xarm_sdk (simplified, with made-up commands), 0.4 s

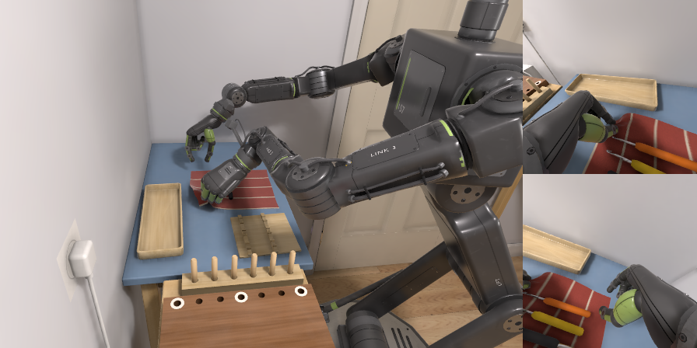R 589 -268 59, -3 29 -96, 99 10 0, 17, tips 15 24 124, 15 69 125, 7 43 74, -10 40 66, -21 39 60. L 543 -99 32, 35 -28 -89, -65 -76 -2, 0, tips 15 -38 125, 16 -52 126, 7 -43 66, -10 -41 58, -21 -40 53. Base. Camera 423 676 565, -3 -86 -50, -100 -1 7
right.set_servo_cartesian([589.0, -267.5, 58.7, 179.9, -17.0, 96.0])
right.set_gripper_position(150)
right.move_thumb(14.9, 24.4, 124.3)
right.move_index(15.4, 69.1, 125.5)
right.move_middle(6.5, 43.5, 74.0)
right.move_ring(-9.7, 40.2, 66.0)
right.move_little(-21.3, 39.0, 59.7)
left.set_servo_cartesian([543.1, -99.1, 31.7, -179.0, -26.7, -41.4])
left.set_gripper_position(0)
left.move_thumb(14.9, -38.4, 125.4)
left.move_index(16.5, -52.0, 125.7)
left.move_middle(6.5, -43.4, 65.7)
left.move_ring(-9.7, -40.8, 58.2)
left.move_little(-21.5, -40.4, 53.0)
base.move(0.0, 0.0, 0.0)

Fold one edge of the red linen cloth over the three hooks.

right.set_servo_cartesian([589.1, -267.4, 58.6, 179.9, -17.0, 96.0])
right.move_thumb(14.9, 24.9, 124.3)
right.move_index(15.0, 68.7, 125.3)
right.move_middle(6.2, 43.7, 73.7)
right.move_ring(-9.7, 40.2, 66.1)
right.move_little(-20.8, 39.4, 59.4)
left.set_servo_cartesian([540.6, -98.5, 37.6, -179.5, -37.8, -38.1])
left.move_thumb(16.1, -54.6, 120.1)
left.move_index(18.5, -38.7, 121.2)
left.move_middle(6.5, -43.9, 63.6)
left.move_ring(-9.7, -41.6, 56.5)
left.move_little(-21.3, -41.0, 51.6)
base.move(0.0, -0.1, 0.0)
